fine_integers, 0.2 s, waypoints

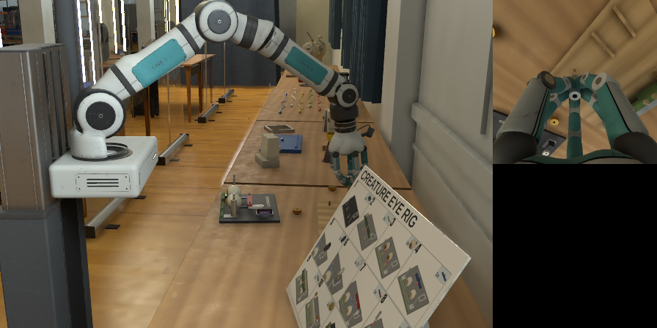R 712 193 88, 13 4 -99, -32 -95 -8, 10, tips 0 -13 145, 13 -5 146, 8 10 145, -8 10 146, -12 -4 145. Base. Camera 401 -1312 551, 1 96 -26, 100 -1 0
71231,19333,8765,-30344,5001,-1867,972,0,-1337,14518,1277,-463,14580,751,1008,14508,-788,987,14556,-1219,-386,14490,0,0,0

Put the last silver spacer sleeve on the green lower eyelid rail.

71088,19329,9325,-30225,4971,-2336,0,0,-403,13982,-325,217,13577,-141,-193,13610,217,-303,13563,167,10,13607,17,24,0
